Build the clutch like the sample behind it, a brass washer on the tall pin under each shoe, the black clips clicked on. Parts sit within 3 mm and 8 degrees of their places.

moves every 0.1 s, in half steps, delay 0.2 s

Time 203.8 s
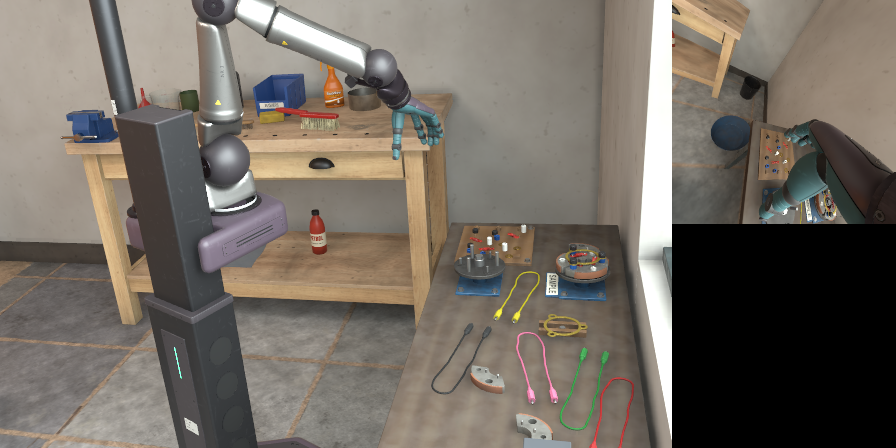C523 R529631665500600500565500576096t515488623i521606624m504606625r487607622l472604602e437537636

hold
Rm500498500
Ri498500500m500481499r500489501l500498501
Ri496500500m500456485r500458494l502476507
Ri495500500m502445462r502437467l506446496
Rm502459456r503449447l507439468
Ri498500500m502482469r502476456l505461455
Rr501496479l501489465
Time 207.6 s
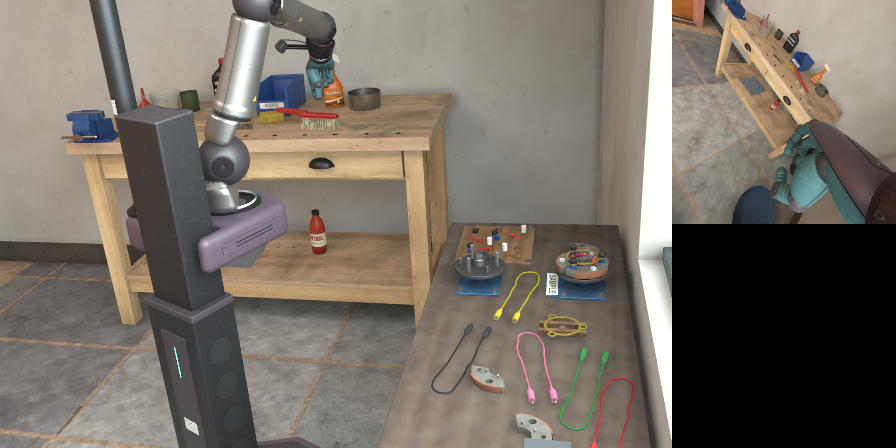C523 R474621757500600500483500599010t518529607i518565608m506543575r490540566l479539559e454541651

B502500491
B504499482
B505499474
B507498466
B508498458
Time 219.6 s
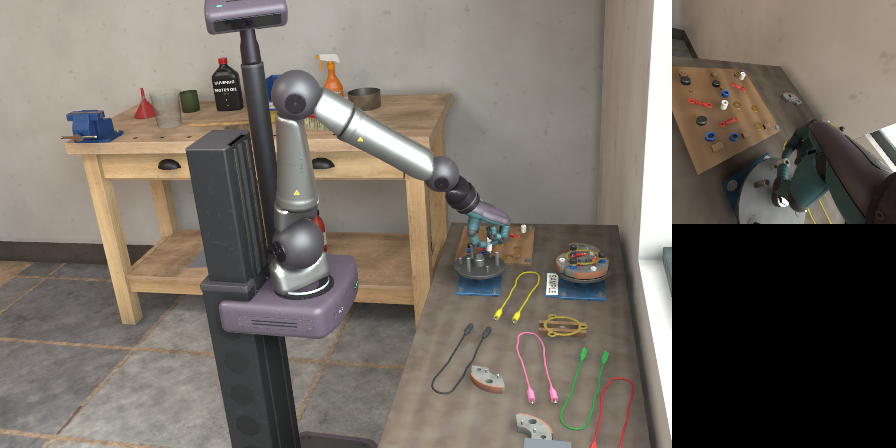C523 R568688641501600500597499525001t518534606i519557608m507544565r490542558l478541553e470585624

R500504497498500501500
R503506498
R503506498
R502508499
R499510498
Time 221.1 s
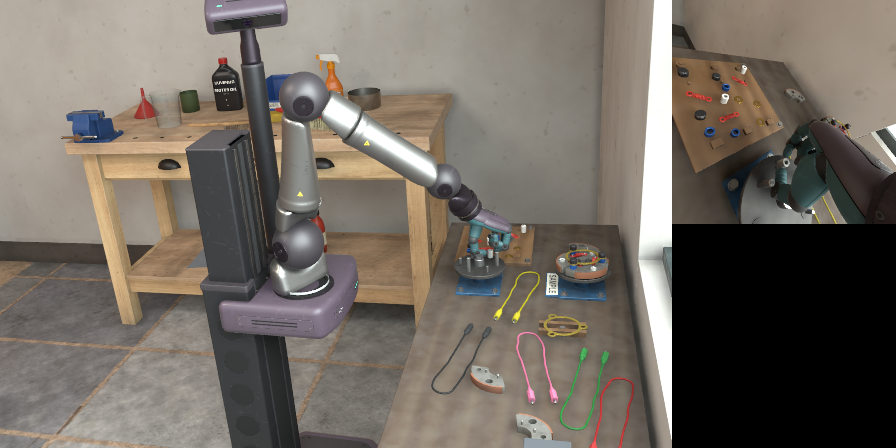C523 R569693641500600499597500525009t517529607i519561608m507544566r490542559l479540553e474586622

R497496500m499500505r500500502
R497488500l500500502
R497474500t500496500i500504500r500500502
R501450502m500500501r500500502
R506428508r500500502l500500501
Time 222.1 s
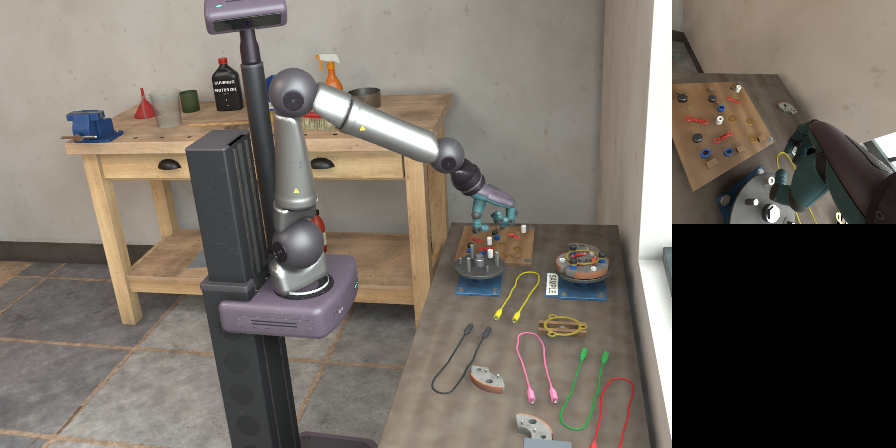C523 R572680645500600499597500525014t518527606i518567608m506543574r490541565l478540559e469585627

R576538600
R562574584
R544602562500500497500
R525608539
R509598520
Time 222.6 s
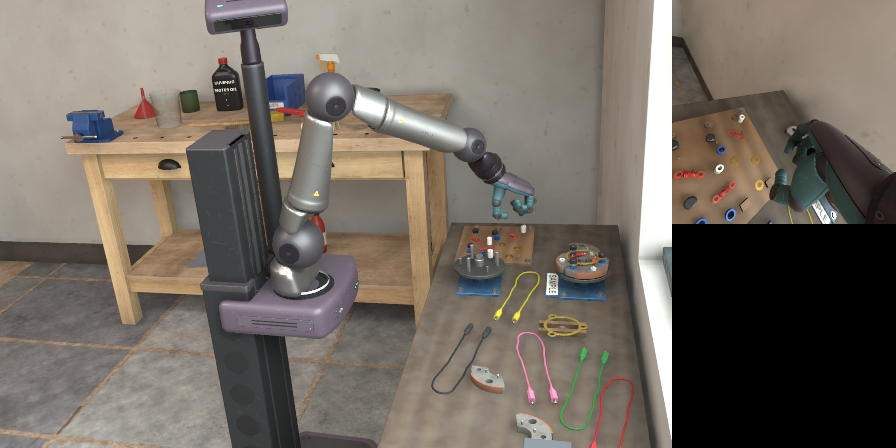C523 R586681664500600500597500525014t518527606i518567608m506543574r490540566l479539559e487589626

R501566509
hold
hold
hold
hold
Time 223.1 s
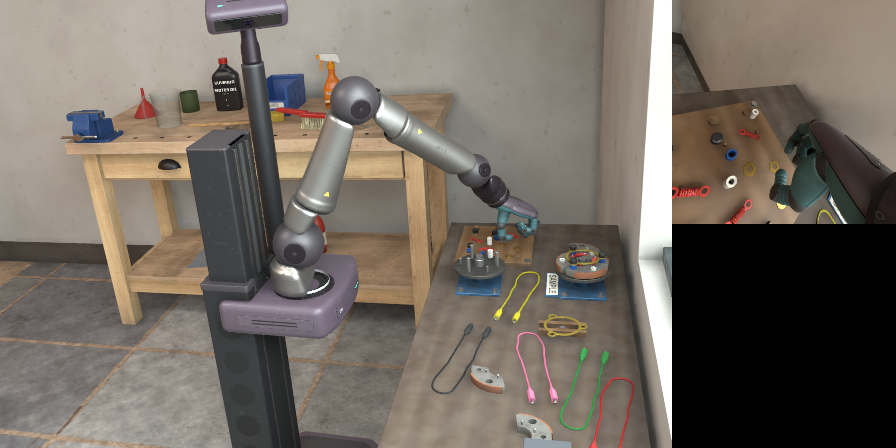C523 R590698669501600500597499525014t518527606i518567608m506543574r490540566l479539559e499593631

hold
R498518497
R498534497
R498538497
R499530498t500505500i500495500
R497518500
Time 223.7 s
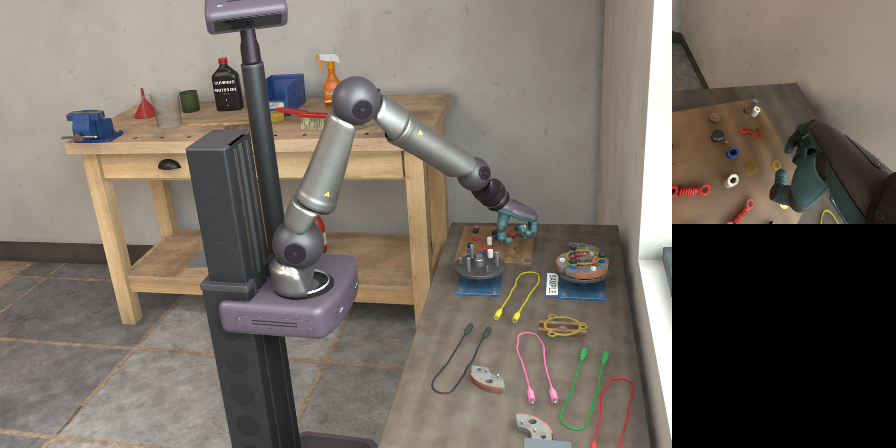C523 R590701669501600500597499525014t518527606i518567608m506543574r490540566l479539559e500594632

Ri500495500
Rt500502500i501495500
Ri501495500
Rt500502500i500495500
Rt500499500i499500500
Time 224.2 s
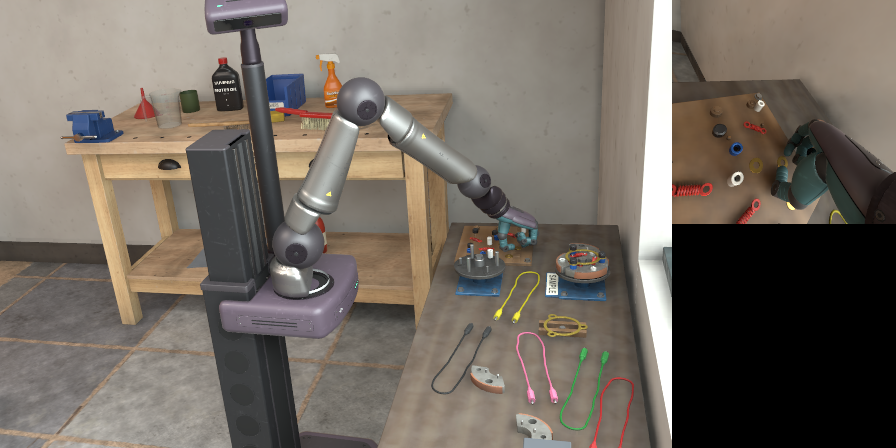C523 R590705669501600500597499525006t517531606i518562608m506543574r490540566l479539559e502595634

Rt500501499i500498499r500500499
Rt501504498i501496498m500500497r500500497l500500498
Rt501505498i501495498
R496492498t501504498m500500497r500500497l501500497
R496480498t500503498i500496498m500500497r500500497
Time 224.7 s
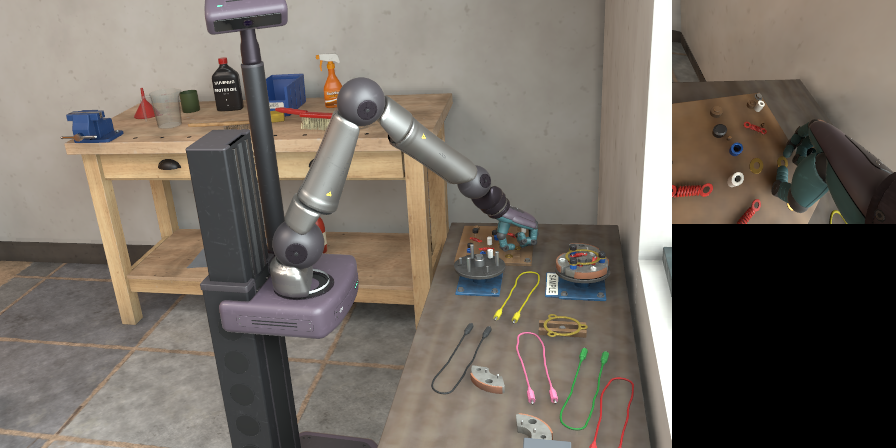C523 R590705669501600500597499525005t517531606i518560607m506543574r490540566l479539559e502595634

R495456496m500500497r500500497l501501498
R493432493t500502498m500500497r500500497l500500498e463484462
R479412481i501496498m500500497r500500497l500500498e442476456
R464404469t500501499m500500497r500501497l500500498
R439412452501500502500m500500497l500501498
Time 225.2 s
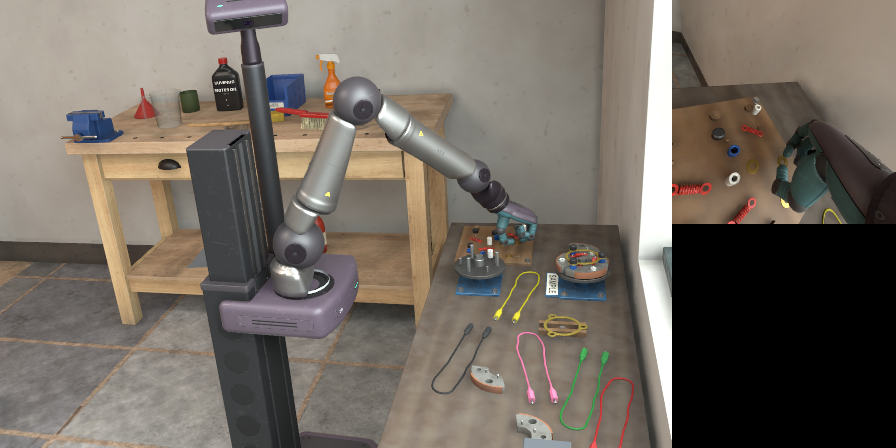C523 R590701669501600500597499525005t518532606i518561608m506544568r490540561l479540555e499593631

R423430440
R407456428
R402476425t499501499m500501500r499502499l500501499
R401494423
R407502424
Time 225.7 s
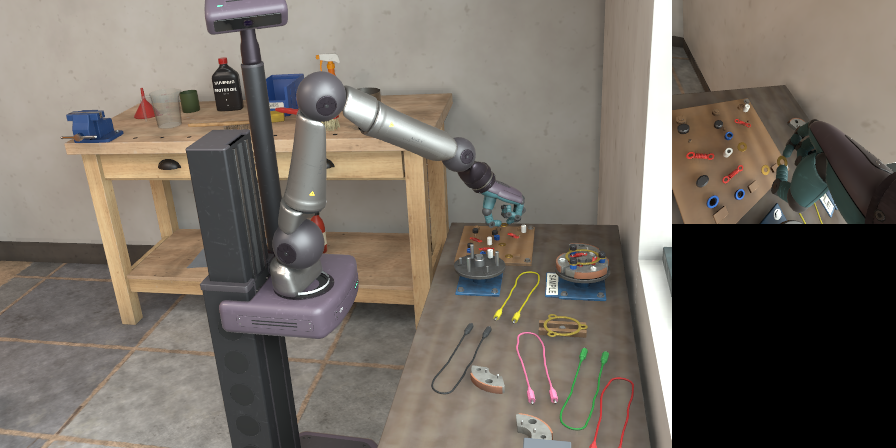C523 R578684659501600501597499525005t518532606i518560608m506544564r490541558l479541552e480587624

R418512433498500501500
R433520444
R453518462
R474512477
hold
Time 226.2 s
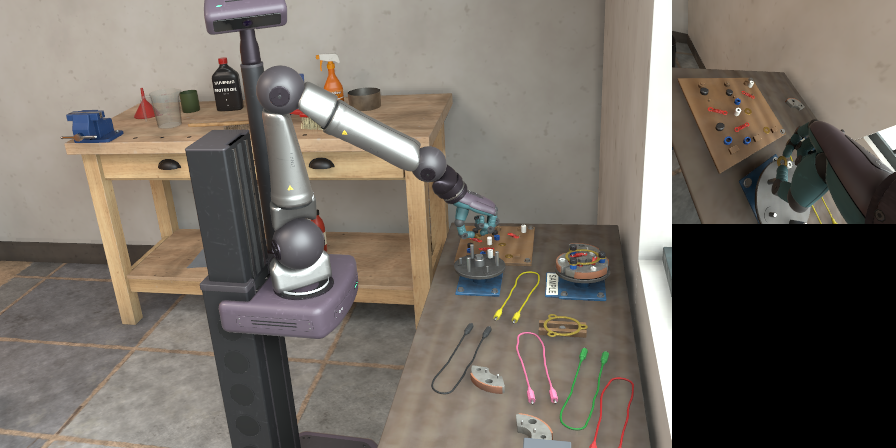C523 R561684646501600500597499525005t518532606i518560607m506544564r490542557l478542552e461584633

hold
hold
hold
R499500498
hold
R502504499
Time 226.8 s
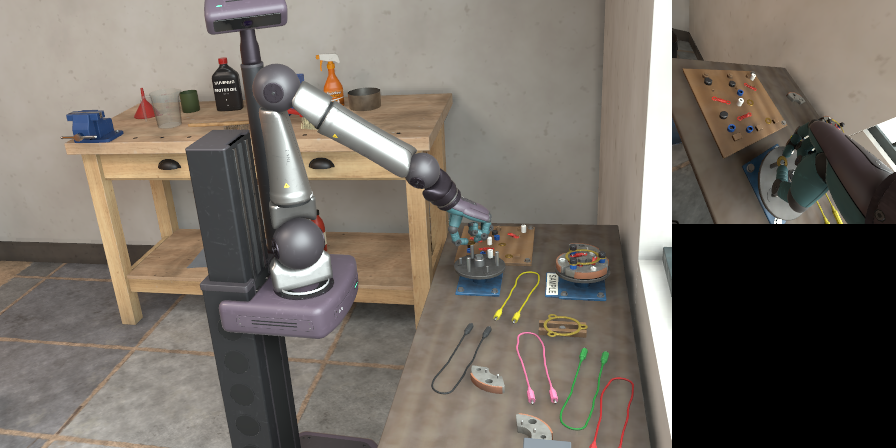C523 R558686643500600500597500525005t518532606i518560607m506544564r490542557l478542552e460584637

R503506498
R503508498
R500510497500500503500
R499516498
R497522500e516502474
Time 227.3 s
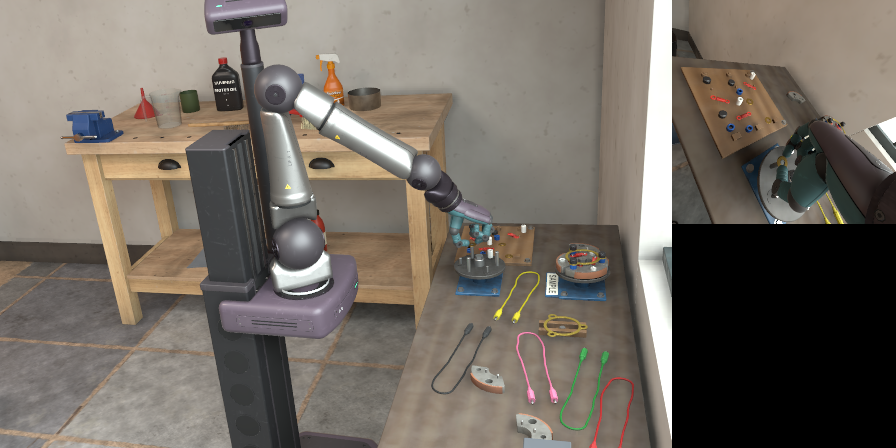C523 R559687643500600500597500525005t518532606i518560607m506544564r490542557l478542552e461584635

R497526500e519502474
R497528500t500503498i501495498
R499526498
R497524500t499502499i500496499
R498516501t500501500i500499500
